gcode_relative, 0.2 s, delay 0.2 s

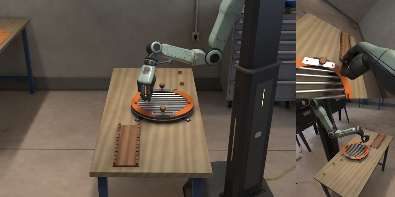R 144 530 138, 0 0 -100, -54 84 0, 20, tips 20 35 149, 31 73 150, 8 75 149, -13 52 67. Base. Camera -1507 1653 1140, 74 -50 -45, -56 -83 0

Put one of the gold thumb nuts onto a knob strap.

G91 G1 X-6.9 Y-0.1 Z-10.5 A0.0 B0.0 C0.8 S4.9
